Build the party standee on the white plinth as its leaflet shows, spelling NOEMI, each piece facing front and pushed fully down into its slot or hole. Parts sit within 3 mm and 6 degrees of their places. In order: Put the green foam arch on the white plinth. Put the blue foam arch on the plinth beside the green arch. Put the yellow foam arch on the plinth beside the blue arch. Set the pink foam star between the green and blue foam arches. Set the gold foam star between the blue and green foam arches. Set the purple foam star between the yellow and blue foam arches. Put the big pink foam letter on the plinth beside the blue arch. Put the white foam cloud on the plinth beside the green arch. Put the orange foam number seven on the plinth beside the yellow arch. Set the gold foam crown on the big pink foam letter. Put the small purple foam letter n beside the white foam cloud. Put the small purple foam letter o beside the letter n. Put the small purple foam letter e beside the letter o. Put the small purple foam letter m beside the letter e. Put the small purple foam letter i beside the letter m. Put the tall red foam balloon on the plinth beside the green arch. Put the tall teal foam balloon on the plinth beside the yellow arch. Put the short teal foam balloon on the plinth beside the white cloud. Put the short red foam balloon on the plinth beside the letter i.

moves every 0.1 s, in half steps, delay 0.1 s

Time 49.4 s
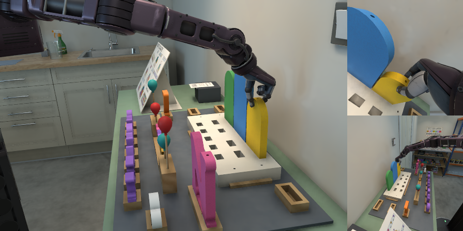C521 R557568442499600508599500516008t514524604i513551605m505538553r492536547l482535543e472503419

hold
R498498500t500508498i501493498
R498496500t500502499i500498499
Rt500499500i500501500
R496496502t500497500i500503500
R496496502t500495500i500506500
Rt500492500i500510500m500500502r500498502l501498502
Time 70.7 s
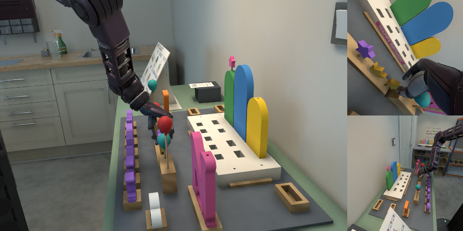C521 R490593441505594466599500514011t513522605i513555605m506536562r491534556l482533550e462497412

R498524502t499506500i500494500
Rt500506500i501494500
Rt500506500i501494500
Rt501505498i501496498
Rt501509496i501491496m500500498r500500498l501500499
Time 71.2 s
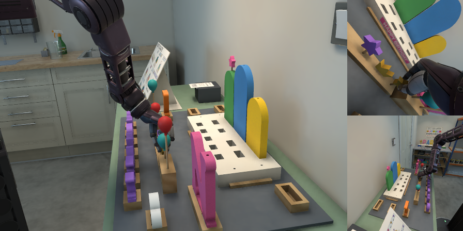C521 R489598441505594466599500514002t512528605i513549606m506537562r491534556l482533550e462500415

Rt502513495i502488495m500500497l501500498
Rr500500497
Rm500500497l501500498
R498500502m500500497r500500498l501500498
Rr500500498
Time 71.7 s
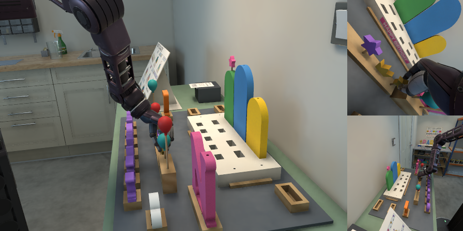C521 R489598441505594466599500514001t513529604i514549605m506537560r491534553l482533548e462500415

Rm500500497r500500498l500500498
hold
R498492502m500500497r500500498l500500498
R498480502
R500458502m500500498r500501498l500501498e504470483
R500438502e504456476
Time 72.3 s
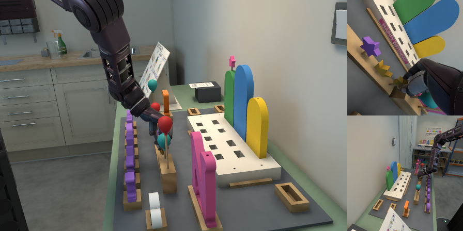C521 R489596441505594466599500514001t513529604i514549606m506537554r492533550l482533544e462499414

R509416507e501446468
R520400514e498438464
R539400528t502512496i502488495m500501499r500501499l500501499
R560412540
R577426551
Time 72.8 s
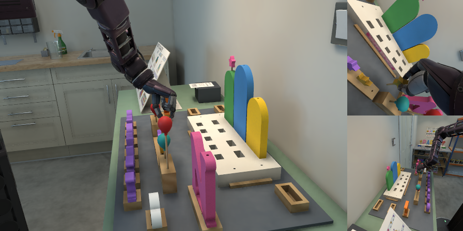C521 R494575445505594467599500514001t513529604i514548605m506537553r492535548l482534543e463487407

R587430550
R591428547500500498500r500501499
R591424541
R588420537
R586420534e523472526
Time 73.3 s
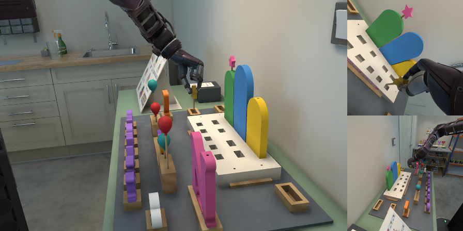C521 R513560455505594466599500514001t513529604i514548605m506538552r492536547l482535542e467482412

R584420534500500498500
R586418534
R584418536
R584418538
R580422536
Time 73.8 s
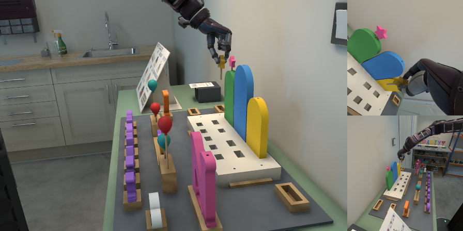C521 R537538463506594466599499514001t513529604i514548605m506538552r492536547l482535542e473477420

R574430535
R559452528
R542480522
R523504512
R506514503
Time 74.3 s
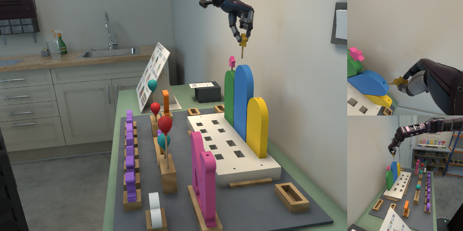C521 R552527470505594466599499514001t513529604i514548605m506538552r492536547l482535542e479474433

R498510500
R496504500500498498500
R496500500
hold
hold
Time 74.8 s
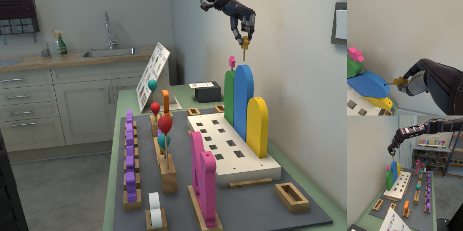C521 R553529471506594466599498515001t513529604i514548605m506538552r492536547l482535542e479475435

hold
hold
hold
R494498501
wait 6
R498500500500504500500
R500502498500510500500
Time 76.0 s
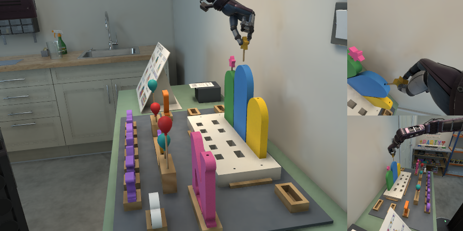C521 R552529470507594466599498515001t513529604i514548605m506538552r492536547l482535542e479475434

R500506498500512500500
R498506500
R498508500
R496506500t503512496
R496508500
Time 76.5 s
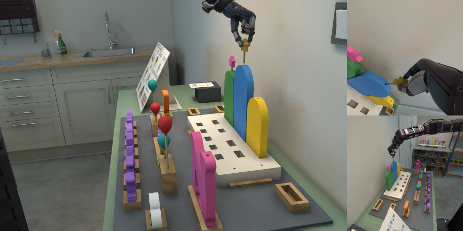C521 R553531470504594466600499509001t513529604i514548605m506538552r492536547l482535542e479476436

R496508502
R496510502
R496508502e500498502
R496510500
R498508500
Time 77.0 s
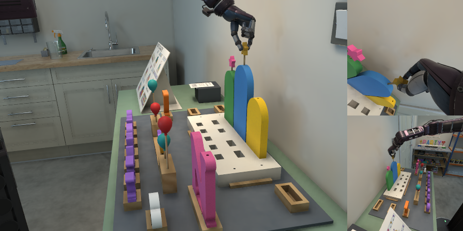C521 R553534470504594466600499509001t514529605i514548605m506538552r492536547l482535542e479477437

R496510500
R496510500
R496510500
R498508500
R498508500
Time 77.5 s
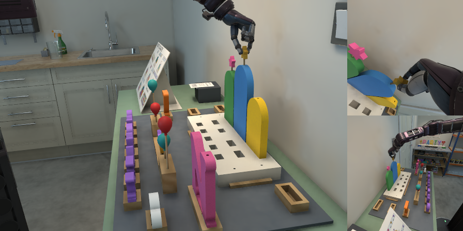C521 R553536470504594466600499509001t514529605i514548605m506538552r492536547l482535542e479478437

R496508500
R496508500
hold
hold
hold
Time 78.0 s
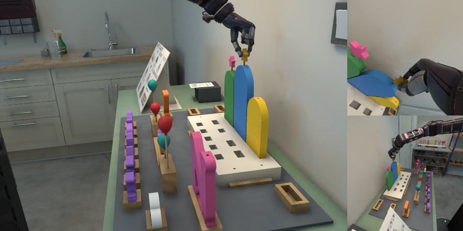C521 R553538470505594466600498509001t514529604i514548605m506538552r492536547l482535542e479479438

R498502500500496500500
R496500500500492500500
R496500500500488500500
R496500500500488500500
hold
hold
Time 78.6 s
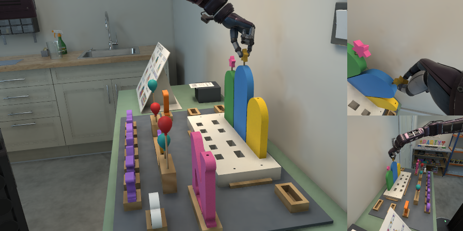C521 R553538470507594466599498515001t514529604i514548605m506538552r492536547l482535542e479479436

hold
R496498500t500506498i500494498
R498496500t501500500i500499500
R498494500t500498500i500502500
Rt500496500i500504500
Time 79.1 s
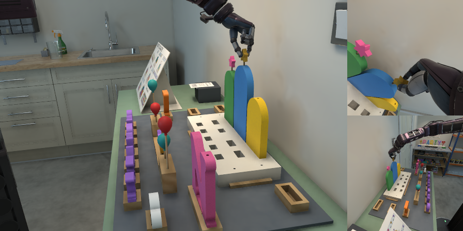C521 R553538470507594467599499516002t514528605i513549605m506538552r492536547l482535542e479478436

Rt500491500i500510500m500500502r500500501l500500501
Rt499492500m500497504r500497503l500499502
Ri499506500m500500506r500498505l501498505
Rt499498500m500500505r500499503l500499503
Rm499500505r500500502l500500502
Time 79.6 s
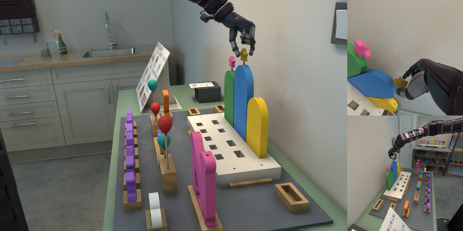C521 R553538470507594467599499516015t513519605i513559605m506536556r492534550l482533545e479478436

Rm499500504r500500502l500500501
R496490500m500500502
R496476500m500500502r500500502l500500501
R494454501m500500501r500500502l500500501
R492434499l500500501
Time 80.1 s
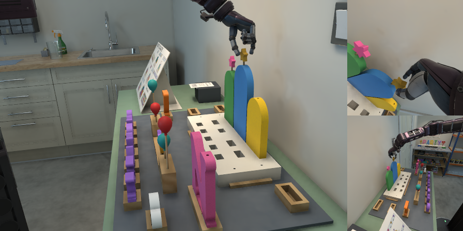C521 R553536470507594467599499516017t513519605i513560605m505536561r492534553l482533547e479478435

R483432494r500500502l501500502
R471452487
R458490480502500500500
R449530475504500502500l500500501e483502453
R441564476504500502500e479514454
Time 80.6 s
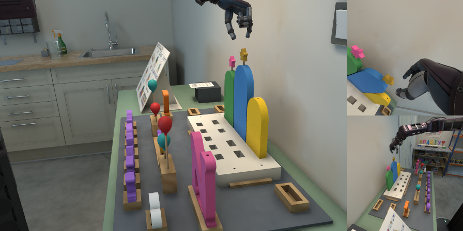C521 R549525468507594467599498517017t513519605i513560605m505536562r492534556l482533549e477473428

R436586482504500502500e478522458
R431594495506502501500e483528472
R431594509508502503500
R428592519508502503500
R424588524508500503500
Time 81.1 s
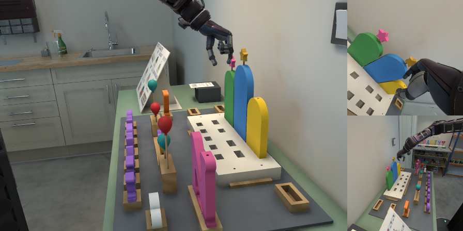C521 R535542464506595471599498516017t513519605i513560605m505536562r492534556l482533550e473478420

R418584520508500503500
R413576513508500503500
R408574505508502501500
R403572500508502501500
R401572498508500501500e485532493
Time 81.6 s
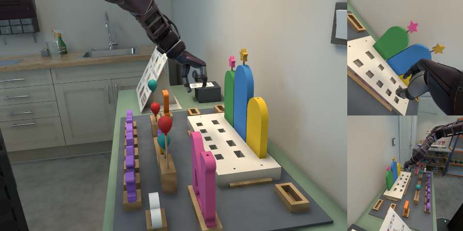C521 R514564469504597478599499515017t513519605i513560605m505536562r492534556l482533550e470487419

R403568496506500501500e486532497
R407568495504500502500e486536501
R413568497e487542507
R432562499
R458552498
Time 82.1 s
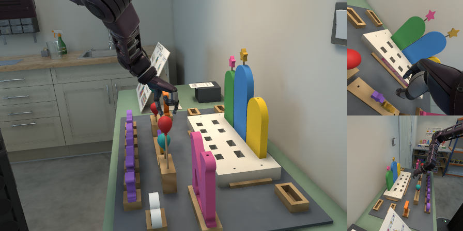C521 R493580468503598483599499514017t513519605i513560605m505536562r492534556l482533550e467496419

R480538500
R492524501
R498512502
R500506500
hold
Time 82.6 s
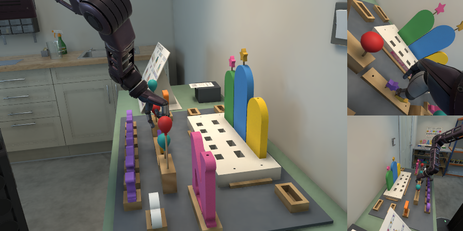C521 R486590467503598483599500514017t513519605i513560605m505536562r492534556l482533550e465501421

hold
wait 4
R500500504
hold
hold
hold
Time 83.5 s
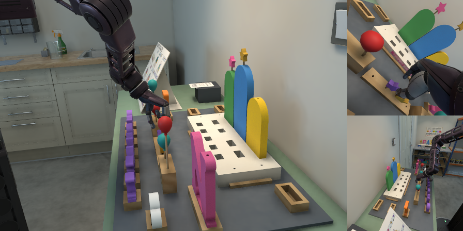C521 R486590467503598483599500515017t513519605i513560605m505536562r492534556l482533550e465502421

R496506502t500506500i500495500
R496514502
R494526503t500506500i500495500
R496534502502500500500t500505500i500495500
R496532502t500505500i501495500
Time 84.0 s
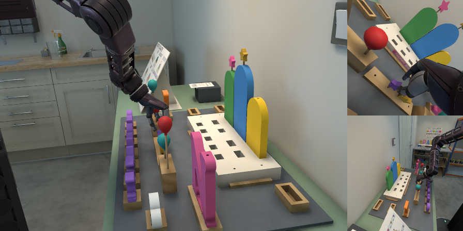C521 R486594468503598483599500515008t513525605i513555605m505536562r492534556l482533550e465503422

R498522502t500505500i501494500
R500512502t500505500i501494500
Rt500502499i500498499
Rt500506498i500495498m500500499r500500499l500500499
Rt501511496i501491496m500500497r500500498l500500498
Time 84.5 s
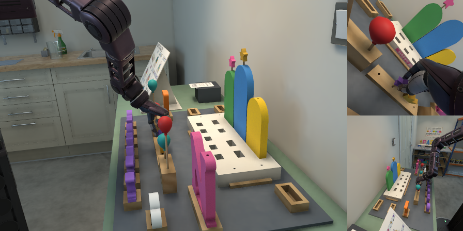C521 R486598468503599483599499515002t513528605i513550606m505536562r492534556l482533550e464506424

Rt501513496i502488496r500500497
Rm500500497l501500498
Rm500500497r500500498l501501498
Rr500500498
Rm500500497r500500498l500500498
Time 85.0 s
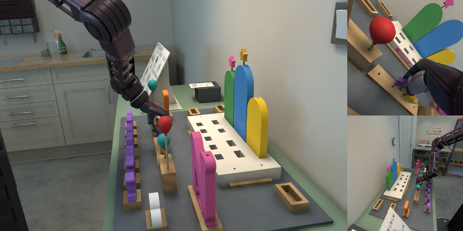C521 R486598468503599484599500515001t512530604i514549605m505537558r492534552l483534547e464506424

hold
Rt503512496m500500497r500500498l500500498
R498492500
R498480500t502512496m500500498r500500498l500500498
R500462502
R502442502e512462481
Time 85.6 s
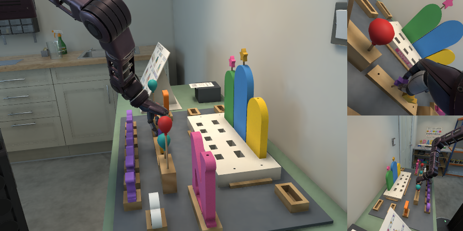C521 R486597468503599484599500515000t513530604i514549605m505537554r492534549l482534544e464506423

R510422499m500501499r499501499l500501499
R523408492
R549408485
R572422479
R590438473r500501499l500501500
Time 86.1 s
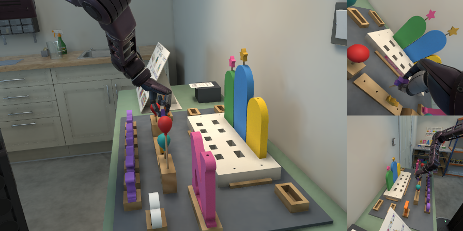C521 R490579466503599484599499515001t513530604i514549605m505538553r491534548l482534543e466494416

R599448470
R603452468500502498500
R601454470
R601452468
R601450468e511472505
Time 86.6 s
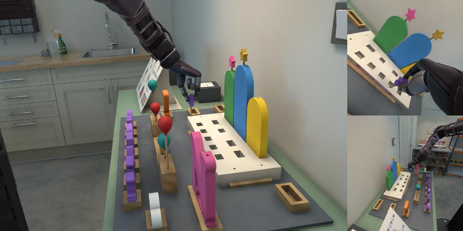C521 R514566459503599483599499514001t513530604i514549605m505538553r491535547l482535543e466485411

R599446468500500498500
R597444468
R595444464
R593442463
R587442461500500496500
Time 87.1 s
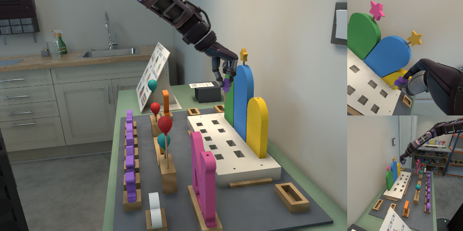C521 R538554451503599484599499514001t513530604i514549605m505538553r491535547l482535543e469479414

R575448462
R557466470
R536492478
R517510490
R506516495
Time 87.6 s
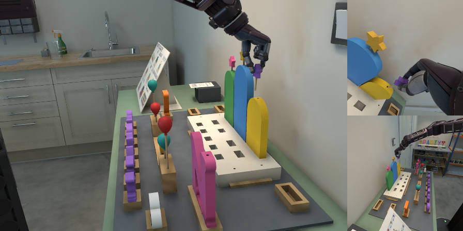C521 R555544443504599484599498514001t513530604i514549605m505538553r491535547l482535543e473478419

R500510500
R496504500
hold
hold
hold
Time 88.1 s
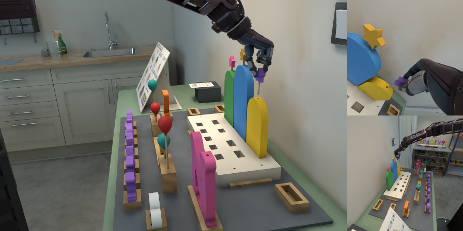C521 R556547442505599484599497514001t513530604i514549605m505538553r491535547l482535543e473480421

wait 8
R494500503500500498500
R494502505501500494500
R492506505501500494500
R494506503
R496508502
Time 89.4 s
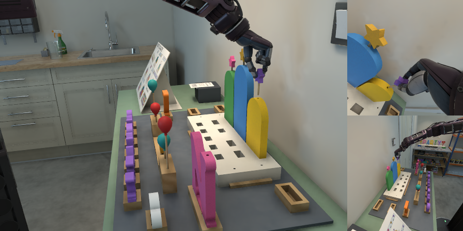C521 R556547442507598484599495514001t513530604i514549605m505538553r491535547l482535543e473480420

R498508502
R496508502
R496508500
R496508500
R496510500
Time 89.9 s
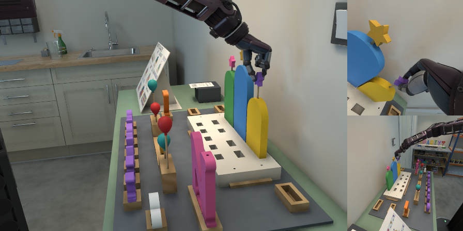C521 R556550443508598484599494514001t513530604i514549605m505538553r491535547l482535543e473481421

R496510502
R498510502
R498508502
R496508502
R496508500
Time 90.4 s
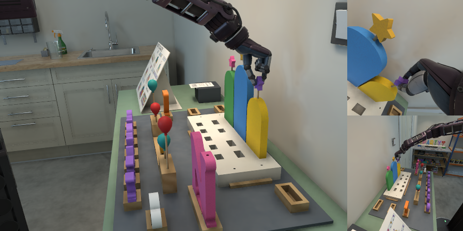C521 R556552443508598484599495514001t513530604i514549605m505538553r491535547l482535543e473482422

R496510500
R496510500
R496510500
R496506502
hold
